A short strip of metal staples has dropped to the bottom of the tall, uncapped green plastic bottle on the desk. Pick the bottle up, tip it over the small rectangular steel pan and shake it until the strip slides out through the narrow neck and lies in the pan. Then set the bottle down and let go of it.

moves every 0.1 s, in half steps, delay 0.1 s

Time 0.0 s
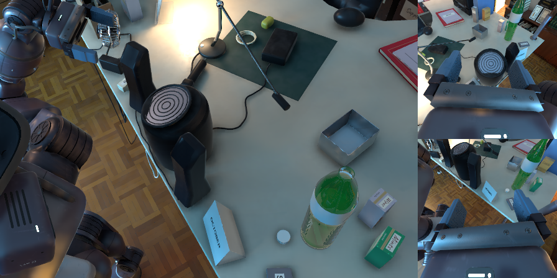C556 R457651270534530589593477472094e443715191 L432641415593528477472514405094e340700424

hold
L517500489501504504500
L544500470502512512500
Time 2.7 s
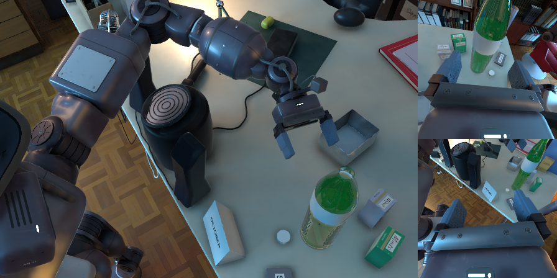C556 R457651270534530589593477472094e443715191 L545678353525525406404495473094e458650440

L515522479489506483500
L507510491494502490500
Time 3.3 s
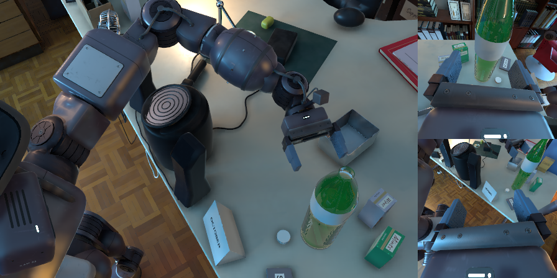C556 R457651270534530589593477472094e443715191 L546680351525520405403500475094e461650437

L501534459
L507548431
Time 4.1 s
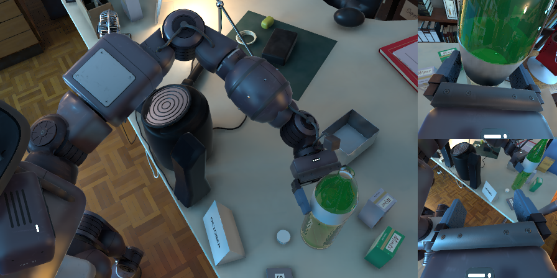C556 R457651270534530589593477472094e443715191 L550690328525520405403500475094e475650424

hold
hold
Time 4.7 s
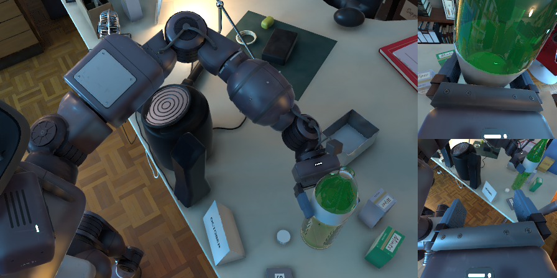C556 R457651270534530589593477472094e443715191 L550691327524520405403500475090e476651423

hold
L500500500500500500496
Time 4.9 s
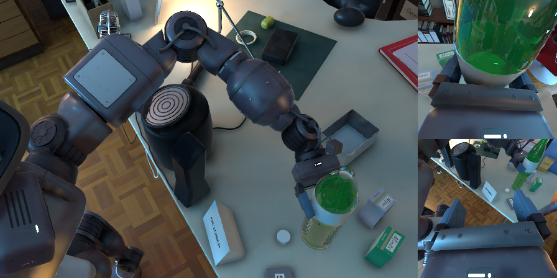C556 R457651270534530589593477472094e443715191 L550691327525520405403500475086e476651423

hold
L500500500500500500496
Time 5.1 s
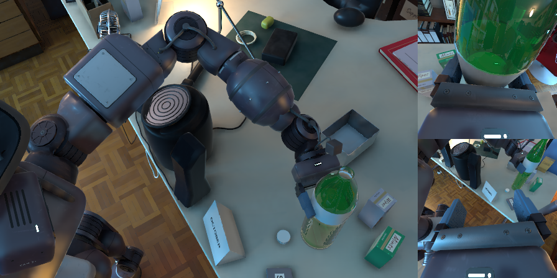C556 R457651270534530589593477472094e443715191 L550691327525520405403500475082e476651423

hold
L500500500500500500496
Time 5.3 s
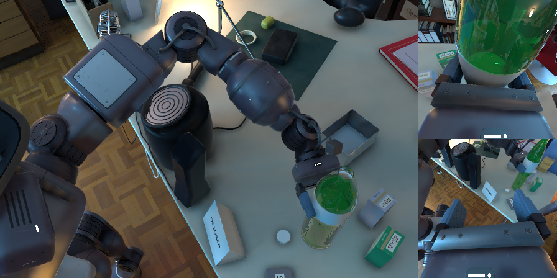C556 R457651270534530589593477472094e443715191 L550691327525520405403500475081e476651423

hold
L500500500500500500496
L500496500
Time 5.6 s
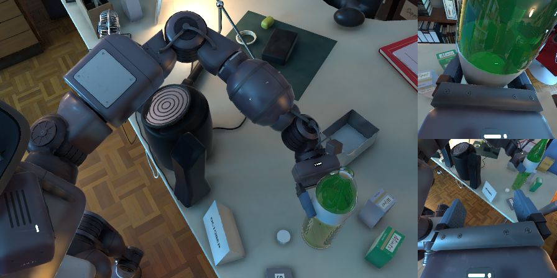C556 R457651270534530589593477472094e443715191 L550691327525520405403500475080e476651423

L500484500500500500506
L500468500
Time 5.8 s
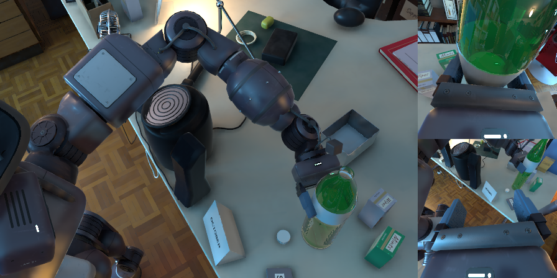C556 R457651270534530589593477472094e443715191 L550690327525520405403500475079e476650423

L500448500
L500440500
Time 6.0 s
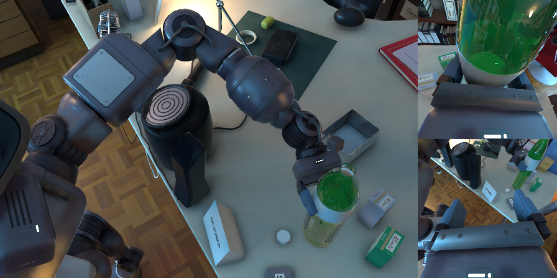C556 R457651270534530589593477472094e443715191 L550685327525520405403500475081e475649424

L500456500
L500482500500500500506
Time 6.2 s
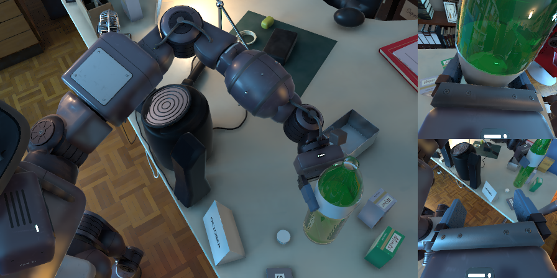C556 R457651270534530589593477472094e443715191 L550679327525520405403500475082e474647424

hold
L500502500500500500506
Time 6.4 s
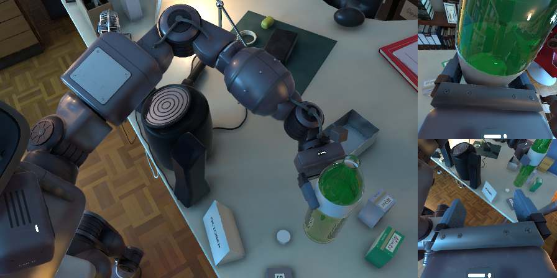C556 R457651270534530589593477472094e443715191 L550679327525520405403500475083e474647425

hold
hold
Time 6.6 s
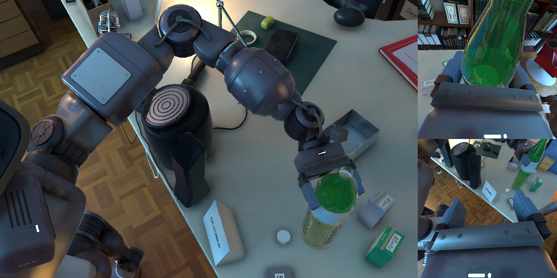C556 R457651270534530589593477472094e443715191 L550679327525520405403500475083e474647425

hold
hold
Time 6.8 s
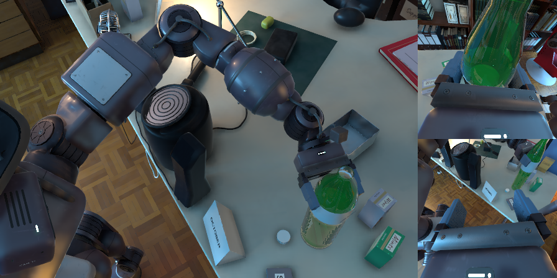C556 R457651270534530589593477472094e443715191 L550679327525520405403500475081e474647425

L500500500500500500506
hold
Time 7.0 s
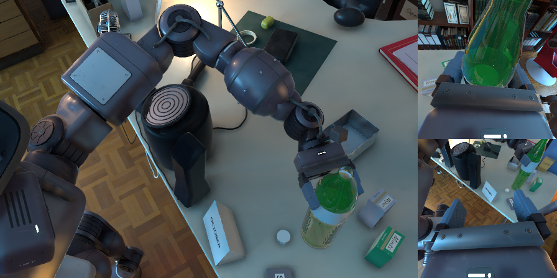C556 R457651270534530589593477472094e443715191 L550679327525520405403500475081e474647425

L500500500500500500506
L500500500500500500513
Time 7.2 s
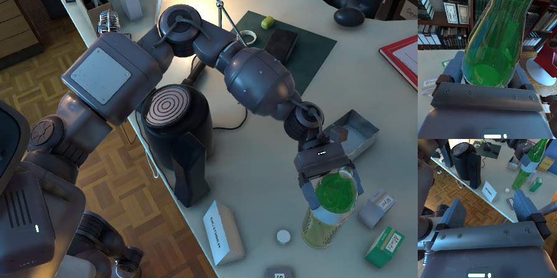C556 R457651270534530589593477472094e443715191 L550679327525520405403500475080e474647425

hold
hold
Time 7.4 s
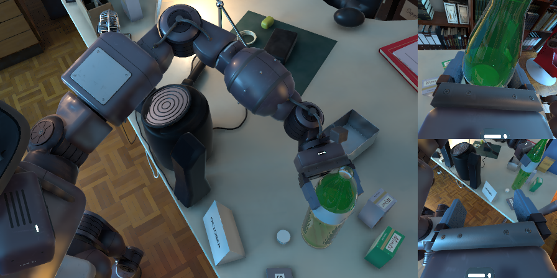C556 R457651270534530589593477472094e443715191 L550679327525520405403500475088e474647425

hold
hold
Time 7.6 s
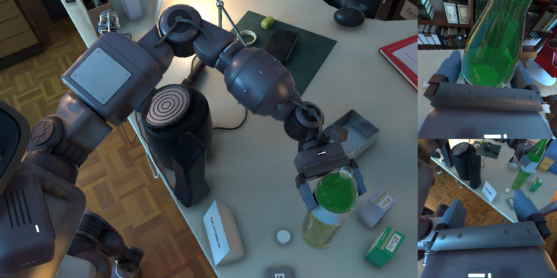C556 R457651270534530589593477472094e443715191 L550679327525520405403500475094e474647425

hold
L500514500
L500540500
L498556501
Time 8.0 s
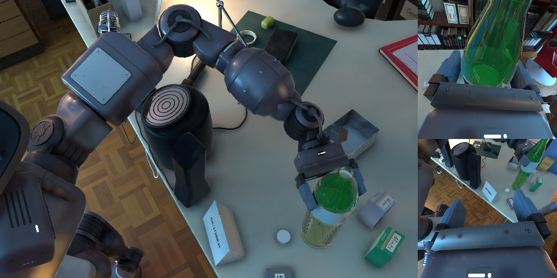C556 R457651270534530589593477472094e443715191 L550681327525520405403500475094e474648424

L500554500
L500536500
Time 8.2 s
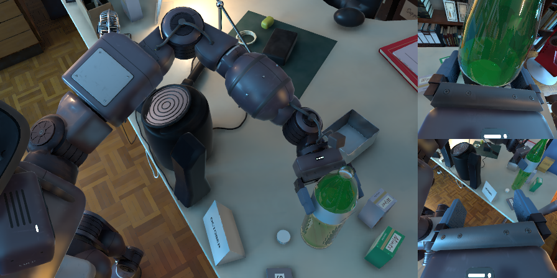C556 R457651270534530589593477472094e443715191 L550688328525520405403500475094e475650424

hold
hold
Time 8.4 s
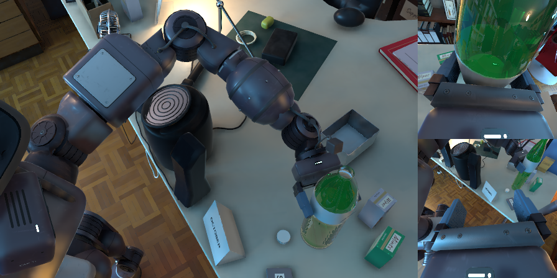C556 R457651270534530589593477472094e443715191 L550690327525520405403500475094e476650423

hold
L500500500500500500496
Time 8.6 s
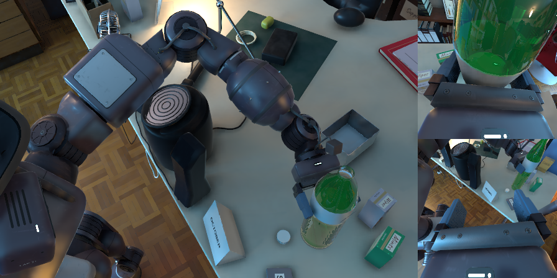C556 R457651270534530589593477472094e443715191 L550690327525520405403500475094e476650423

hold
hold
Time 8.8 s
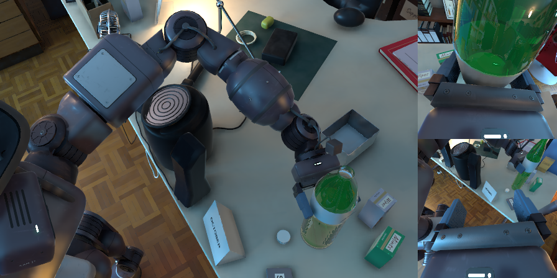C556 R457651270534530589593477472094e443715191 L550690327525520405403500475094e476650423

L500500500500500500496
hold
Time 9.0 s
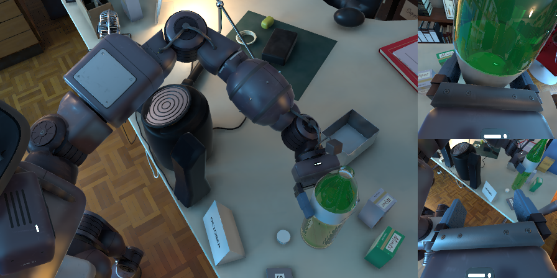C556 R457651270534530589593477472094e443715191 L550690327525520405403500475086e476650423

L500500500500500500496
hold
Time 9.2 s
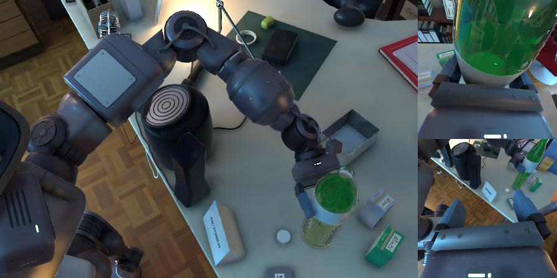C556 R457651270534530589593477472094e443715191 L550690327525520405403500475083e476650423

L500500500500500500496
hold
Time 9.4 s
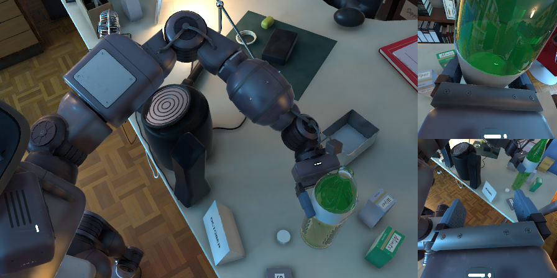C556 R457651270534530589593477472094e443715191 L550690327525520405403500475082e476650423

hold
L500492500500500500496
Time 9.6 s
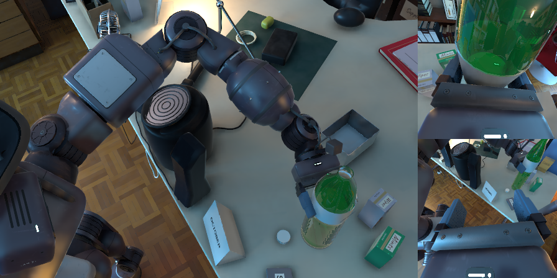C556 R457651270534530589593477472094e443715191 L550690327525520405403499475081e476650423

L500478500
L500456500499500498506
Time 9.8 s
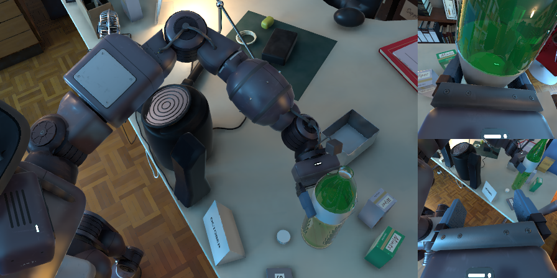C556 R457651270534530589593477472094e443715191 L550690327525520405403499475080e475650423

L500440500
L500446500500500500506
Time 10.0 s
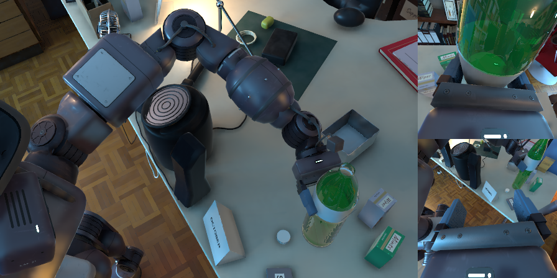C556 R457651270534530589593477472094e443715191 L550685328525519405403500475079e474648424

L500470500
hold
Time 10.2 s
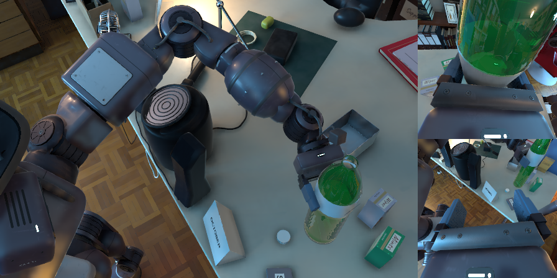C556 R457651270534530589593477472094e443715191 L550679328525520405403500475079e474647425

hold
L498500501500500500506
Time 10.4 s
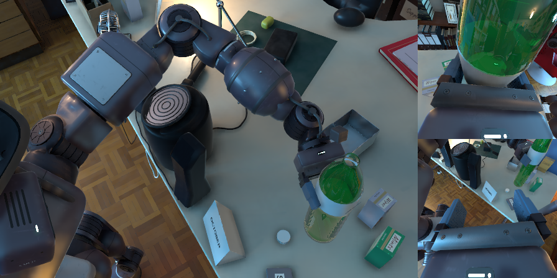C556 R457651270534530589593477472094e443715191 L550679328525520405403500475078e474647425

L497496503500500506500
L497492510501500519500
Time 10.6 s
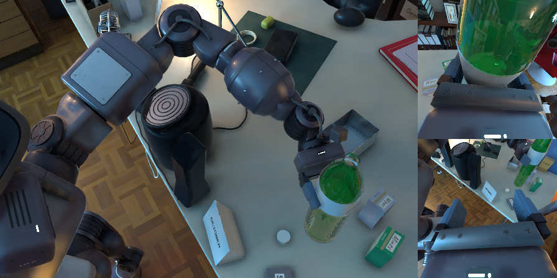C556 R457651270534530589593477472094e443715191 L550679328525520405403499475078e473647425

L497486520500498534500
L496482534498496546500
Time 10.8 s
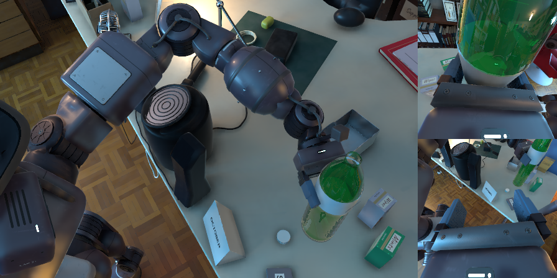C556 R457651270534530589593477472094e443715191 L550678329523522405404491475078e473646425

L494482545499492552500
L495486553498490555500
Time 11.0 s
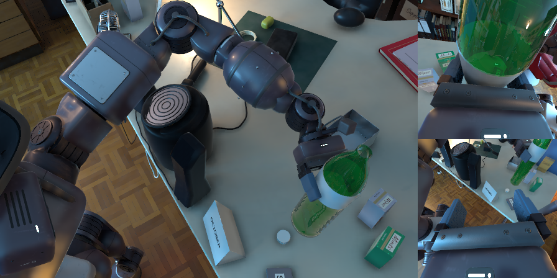C556 R457651270534530589593477472094e443715191 L549676333520525405407475473078e471644427

L494490556498488555500
L493496559495486553500
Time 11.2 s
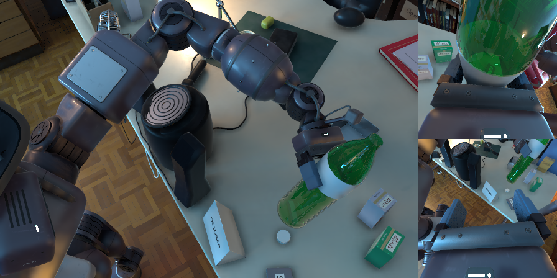C556 R457651270534530589593477472094e443715191 L548675340519529406417453469078e468644430

L493500559493484554500
L493504560492484552500
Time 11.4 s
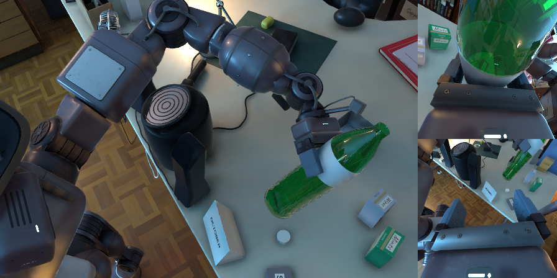C556 R457651270534530589593477472094e443715191 L548675346518531407429438466078e465646433

L493508559492482552500
L494510556490482551500
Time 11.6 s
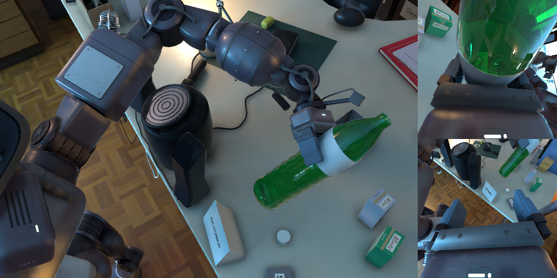C556 R457651270534530589593477472094e443715191 L547675351518531407440428464078e463647435

L493510554488482552500
L496510551485482551500
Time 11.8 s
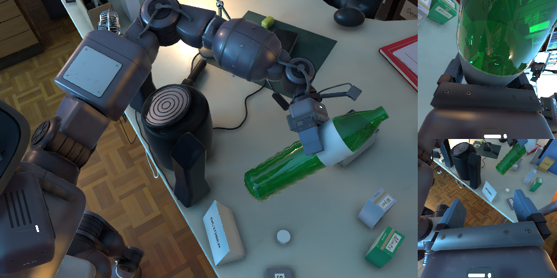C556 R457651270534530589593477472094e443715191 L546676356518531407457417464078e460649438

L495512549485480551500
L496514545487480550500
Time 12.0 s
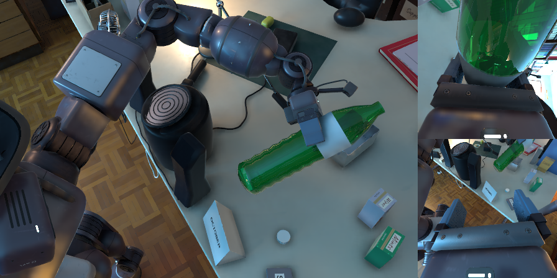C556 R457651270534530589593477472094e443715191 L546678363519529406480408467078e458651440

L495514536490482547500
L498512529493486543500
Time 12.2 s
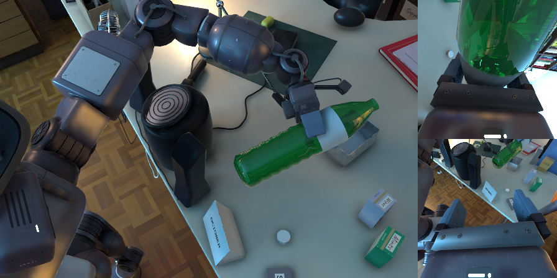C556 R457651270534530589593477472094e443715191 L545679366520529406494405469078e456652442

L498508518495490532500
L499504509
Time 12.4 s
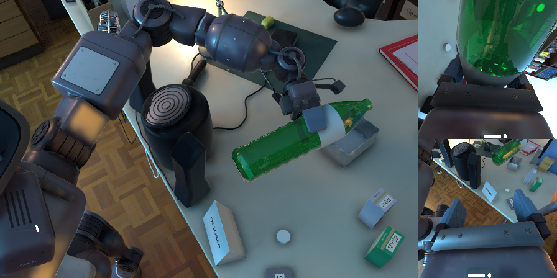C556 R457651270534530589593477472094e443715191 L545680369520530407509405471078e455653442

hold
hold
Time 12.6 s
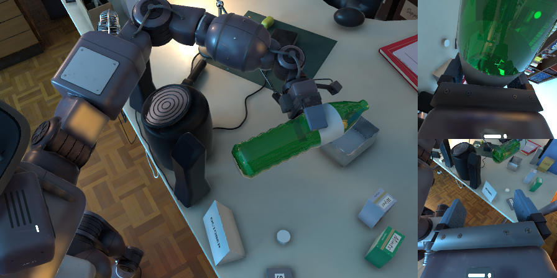C556 R457651270534530589593477472094e443715191 L545680369520530407513405472078e455653442

hold
L500502504499498513500
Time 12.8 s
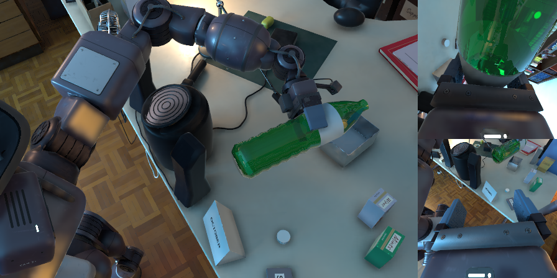C556 R457651270534530589593477472094e443715191 L545680369520530407513405472078e455653442

L500506511498494529500
L504508516498492539500
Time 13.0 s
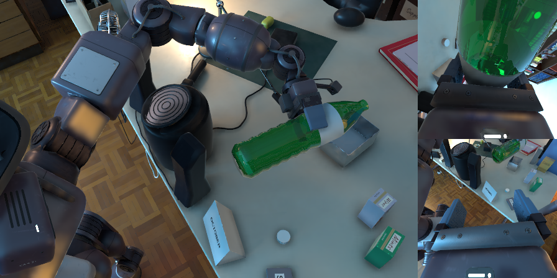C556 R457651270534530589593477472094e443715191 L545680370520531407518406473078e455653442

L506508515498494544500
L507510512497496548500
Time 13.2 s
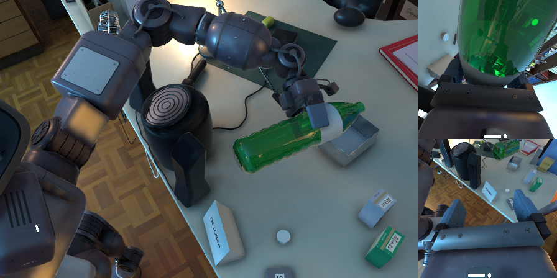C556 R457651270534530589593477472094e443715191 L546681371518533407533409474078e456652441

L510510509497500548500
L514506509497504546500
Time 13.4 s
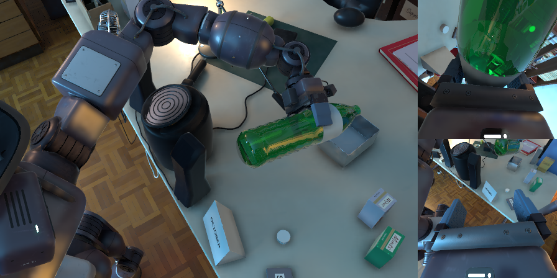C556 R457651270534530589593477472094e443715191 L546682373513534407548416476078e459650439

L519504510495506547500
L522502513493508548500e553486447
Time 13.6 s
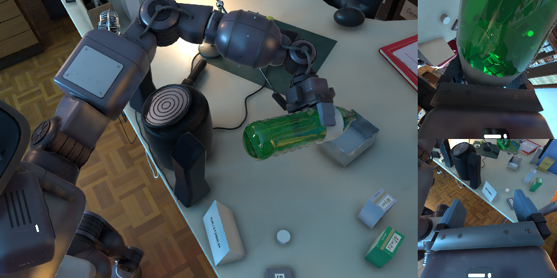C556 R457651270534530589593477472094e443715191 L548683374505535406561425476078e464648435

L527502515490510547500e560496438
L531500518488510546500
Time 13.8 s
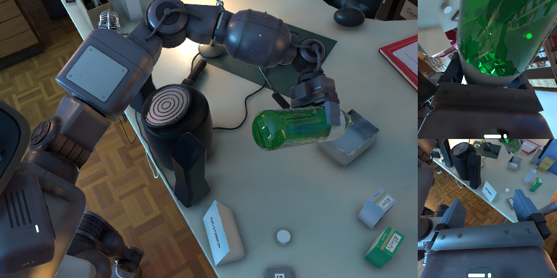C556 R457651270534530589593477472094e443715191 L551683376494531405575438475078e470647429

L533496519485508544500
L534496521484506541500
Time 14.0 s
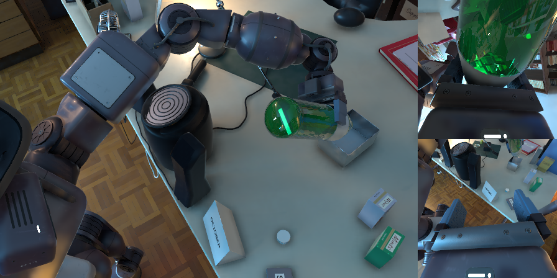C556 R457651270534530589593477472094e443715191 L553683377489526404581447476078e477648422

L533492517485504534500
L521466511488502520500
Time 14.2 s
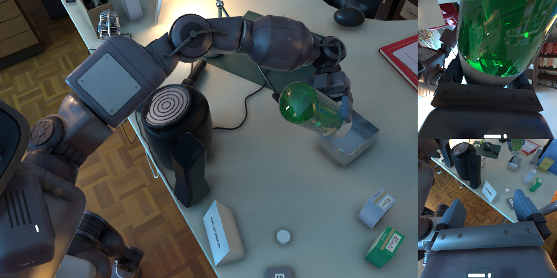C556 R457651270534530589593477472094e443715191 L557683379483519403588458477078e482652415

L508444503
L498484501
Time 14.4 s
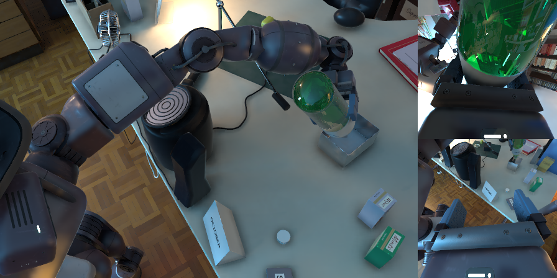C556 R457651270534530589593477472094e443715191 L559679380482514403590462478078e483652413

L497540499
L502522499
